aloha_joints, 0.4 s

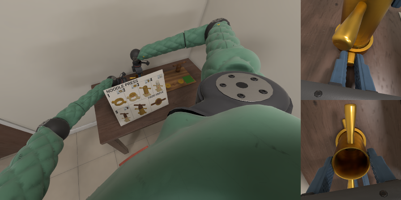R joints 75 66 -101 103 -103 67 -29, 697 -458 101, 0 0 -100, -93 35 0, 55. L joints 57 -4 -89 55 117 -46 101, 716 -407 17, -28 -78 -56, -94 34 0, 14. Torso joints 818. Base. Head -43 56. Camera 116 -56 784, 40 -38 -83, -68 -73 0
[0.991, -0.072, -1.547, 0.956, 2.045, -0.805, 1.766, 0.12, 1.309, 1.151, -1.762, 1.798, -1.791, 1.173, -0.506, 0.50, 0.818, 0.000, 0.000, 0.000, -0.750, 0.978]

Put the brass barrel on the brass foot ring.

[0.991, -0.072, -1.547, 0.955, 2.046, -0.806, 1.765, 0.00, 1.276, 1.150, -1.725, 1.794, -1.804, 1.181, 0.267, 0.62, 0.817, 0.000, 0.000, 0.000, -0.749, 0.977]
